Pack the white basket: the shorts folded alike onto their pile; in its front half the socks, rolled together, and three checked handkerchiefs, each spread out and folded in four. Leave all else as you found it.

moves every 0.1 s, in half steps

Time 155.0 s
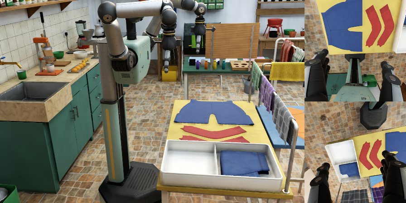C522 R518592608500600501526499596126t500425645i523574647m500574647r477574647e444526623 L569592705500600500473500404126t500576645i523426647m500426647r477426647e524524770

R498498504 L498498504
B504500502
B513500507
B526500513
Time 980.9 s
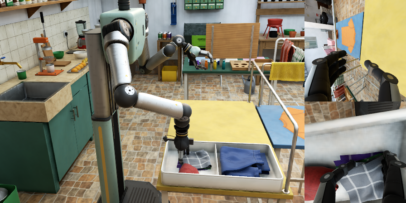C522 R530706570500600503521497598069t500488642i523576646m500574647r477577646e468605539 L582616702578561484440579512046t500532645i523469647m500469646r477469647e482632749

R498502501502500499500
R498502501503500500500
R498504501504500499500
Rt500499500
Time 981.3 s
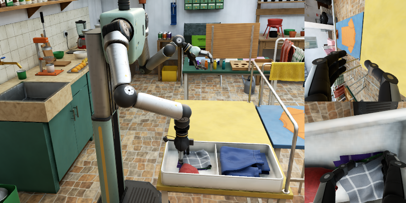C522 R530707571501600507521493598069t500488642i523576646m500574647r477577646e467604539 L582616702578561484440579512046t500532645i523469647m500469646r477469647e482632749

R497502500502500499500
hold
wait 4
Rt500495501
Rt500494501
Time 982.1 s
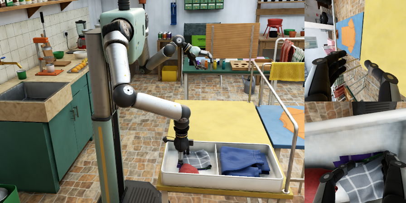C522 R530707571502600508521492598069t500487642i523576646m500574647r477577646e467604538 L582616702578561484440579512046t500532645i523469647m500469646r477469647e482632749

hold
Rt500494501
Rt500494501
R497502500t500494502
Rt500493502
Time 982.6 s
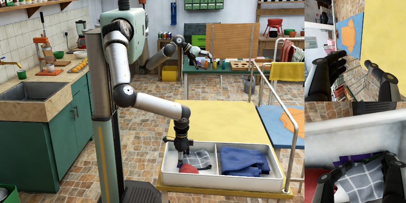C522 R530707571502600508521492598074t500483642i523576646m500574647r477577646e467604538 L582616702578561484440579512046t500532645i523469647m500469646r477469647e482632749

hold
Rt500494501
Rt500494501
Rt500494501
Rt500494501
Rt500493501
Rt500493501
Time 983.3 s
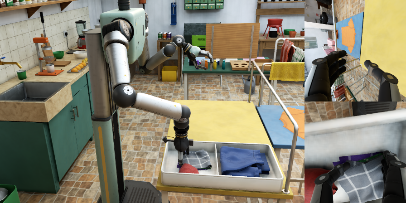C522 R530707571502600508521492598078t500478642i523576646m500574647r477577646e467604538 L582616702578561484440579512046t500532645i523469647m500469646r477469647e482632749

Rt500493501
Rt500493501
Rt500493501
Rt500493501
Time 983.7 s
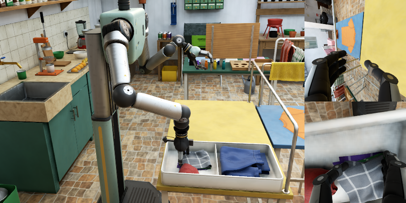C522 R530707571502600508521492598082t500474642i523576646m500574647r477577646e467604538 L582616702578561484440579512046t500532645i523469647m500469646r477469647e482632749

Rt500493501
R497496500t500493501
R497488500
R500484500
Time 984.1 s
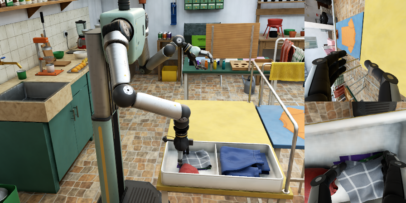C522 R530706571501600508521492598088t500468642i523576646m500574647r477577646e466604538 L583616702578561484440579512046t500532645i523469647m500469646r477469647e482632749

R500482500
R498486501
hold
hold
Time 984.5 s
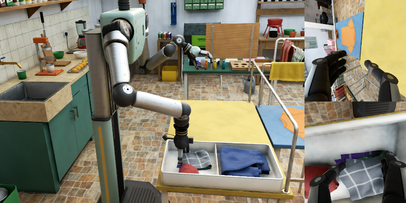C522 R530704570501600507521492598090t500467643i523576646m500574647r477577646e466603537 L582616702578561484440579512046t500532645i523469647m500469646r477469647e482632749

hold
R498498501t500508499r500504498
Rt500504501r500506497
Rt500504501r500506497
Rt500504502r500506497
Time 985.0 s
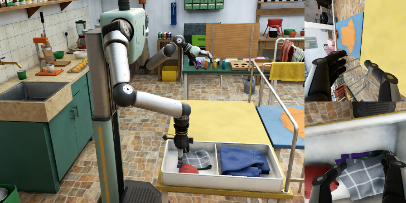C522 R530704570501600507521492598085t500471643i523576646m500574647r477581644e466603537 L582616702578561484440579512046t500532645i523469647m500469646r477469647e482632749

Rt500504501r500505497
Rt500505501r500504498
Rt500506500r500504498
Rt500507500r500504498
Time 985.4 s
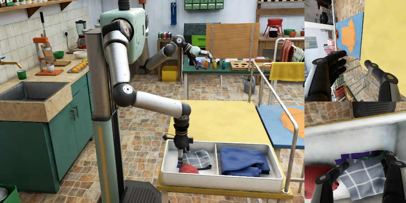C522 R530704570501600507521492598080t500476644i523576646m500574647r477588641e466603537 L582616702578561484440579512046t500532645i523469647m500469646r477469647e482632749

Rt500507499
Rt500507500r500502499
Rt500506500r500502499
Rt500505500r500502499
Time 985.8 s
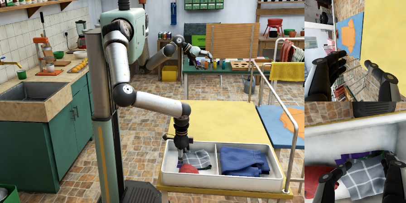C522 R530704570501600507521492598073t500483644i523576646m500574647r477591639e466603537 L582616702578561484440579512046t500532645i523469647m500469646r477469647e482632749

Rt500506500r500502499
R498498501500498500500t500506500r500502499
R497498500t500506499r500502499
R497498500497496500500
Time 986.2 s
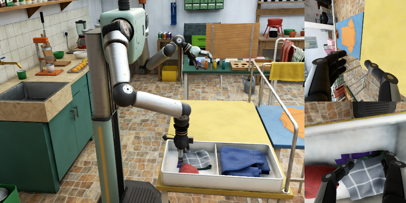C522 R530703570501600508520492598068t500488644i523576646m500574647r477593638e466603537 L582616702578561484440579512046t500532645i523469647m500469646r477469647e482632749

R497496500r500502499
R499496498500496500500t500501500
R499498498500496500500
R497498500r500502499
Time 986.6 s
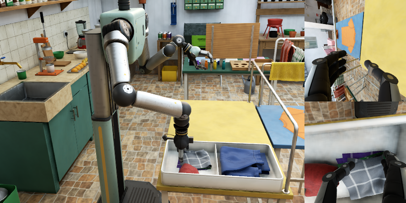C522 R530703570501600507517493598066t500490644i523576646m500574647r477594637e467602537 L582616702578561484440579512046t500532645i523469647m500469646r477469647e482632749

R497496500500496500500
R497496500497496500500r500502499
R497498500497496500500t500499501
R497498500
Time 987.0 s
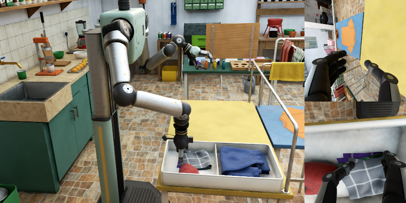C522 R530703569501600506514494599066t500490644i523576646m500574647r477595636e467602537 L582616702578561484440579512046t500532645i523469647m500469646r477469647e482632749

R497496497500498500500
R499496498500496500500r500499500
hold
R497498500497496500500r500498501
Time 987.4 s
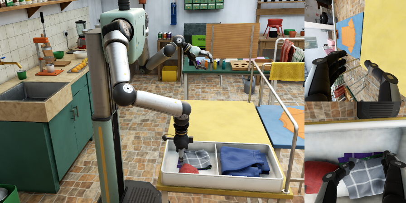C522 R530703569501600505512495599067t500489645i523576646m500574647r477594636e467602537 L582616702578561484440579512046t500532645i523469647m500469646r477469647e482632749

Rr500496503
R497496500500498500500r500496503
hold
R500498500
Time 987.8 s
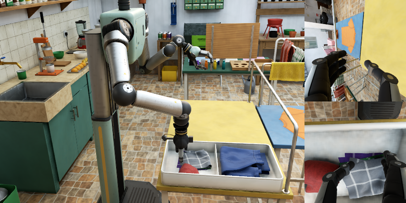C522 R529702568501600505510495599067t500489645i523576646m500574647r477591638e467601536 L582616702578561484440579512046t500532645i523469647m500469646r477469647e482632749

hold
hold
R497502503
R498506504
R498508504497500500500
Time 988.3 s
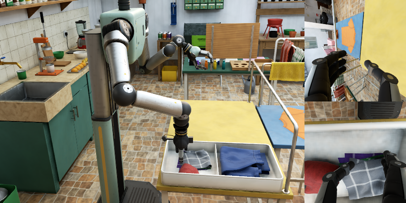C522 R529703569501600505510495599067t500489645i523576646m500574647r477590639e467602537 L582616702578561484440579512046t500532645i523469647m500469646r477469647e482632749

R500508503
R498508504
R498508504
R497508503498502501500
